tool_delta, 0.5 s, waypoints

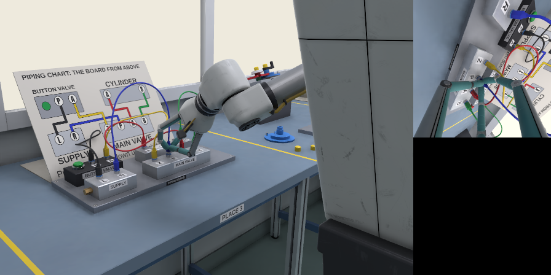R -92 310 935, -45 67 59, -43 -74 51, 1, tips 0 -2 194, 9 3 197, -9 2 197. Base. Camera 1187, 0 29 96, 100 -1 0

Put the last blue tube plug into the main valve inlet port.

R499506498525501500519t500486505i505505502m494506502 B500500500
